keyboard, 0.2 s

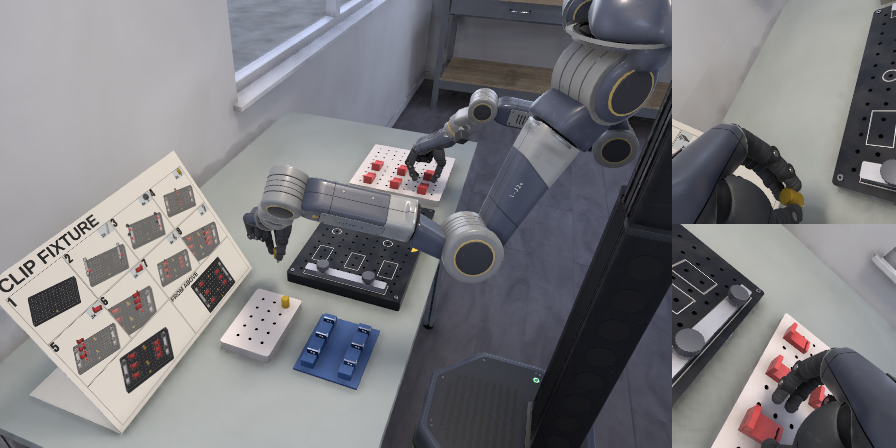R 241 665 1125, 1 100 0, -94 1 35, 31, tips 15 24 124, 24 70 125, 6 70 125, -10 40 66, -21 39 59. L -109 616 754, -1 100 1, 41 1 -91, 8, tips 14 -34 124, 24 -57 126, 6 -57 125, -10 -41 57, -22 -41 52. Base. Camera 709, 1 59 81, 100 -1 0

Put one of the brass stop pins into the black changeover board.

R> x1 L> d27 w40 x8 thumb 1 -3 -1 index 0 1 0 middle -1 1 0 ring 0 -1 -1
